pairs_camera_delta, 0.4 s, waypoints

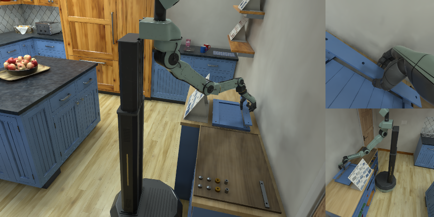R 678 3 1806, -6 83 55, 98 16 -13, 44, tips 20 23 148, 31 85 149, 9 85 150, -13 52 67. Base. Camera 912, 6 -88 -48

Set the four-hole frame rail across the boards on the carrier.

position x=-1 y=+11 z=+6 rotation rx=-0.1 ry=-0.1 rz=+0.1 grip=-15 thumb thumb_x=+1 thumb_y=+34 thumb_z=-10 index index_x=-1 index_y=-14 index_z=-3 middle middle_x=-1 middle_y=-22 middle_z=-8 ring ring_x=+0 ring_y=+0 ring_z=+0 | base forward=+0 left=+0 turn_left=+0.0
